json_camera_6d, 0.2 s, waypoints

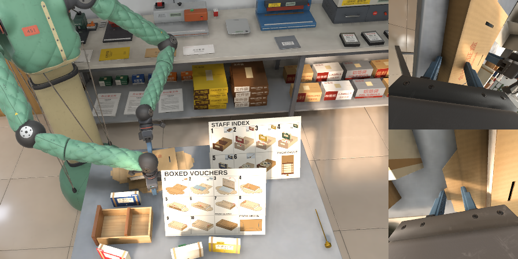R -189 279 1641, 4 66 75, -16 -73 66, 36. L -222 121 1770, 14 98 10, 9 9 -99, 55. Base. Camera 1372, -5 -70 -72
{"right": {"position": [-0.189, 0.279, 1.641], "rotation": [-0.986, 0.149, -0.077, -0.163, -0.735, 0.658], "gripper": 0.036}, "left": {"position": [-0.222, 0.121, 1.770], "rotation": [0.986, -0.147, 0.077, 0.091, 0.090, -0.992], "gripper": 0.055}, "base": [0.000, 0.000, 0.000]}

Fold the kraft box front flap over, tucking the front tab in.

{"right": {"position": [-0.190, 0.274, 1.639], "rotation": [-0.986, 0.149, -0.078, -0.164, -0.737, 0.656], "gripper": 0.036}, "left": {"position": [-0.222, 0.122, 1.771], "rotation": [0.986, -0.146, 0.077, 0.091, 0.091, -0.992], "gripper": 0.054}, "base": [0.000, 0.000, 0.000]}
